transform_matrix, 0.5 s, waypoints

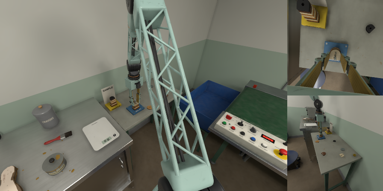R 707 -346 88, -1 0 -100, 0 -100 0, 48. Camera 45 152 779, 59 -53 -60, -67 -74 0
matrix: 1.000 -0.004 -0.007 0.707 -0.004 -1.000 0.003 -0.346 -0.007 -0.002 -1.000 0.088; gripper: 0.048

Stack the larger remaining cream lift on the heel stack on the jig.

matrix: 1.000 -0.004 0.001 0.707 -0.004 -1.000 -0.004 -0.346 0.001 0.004 -1.000 0.081; gripper: 0.060
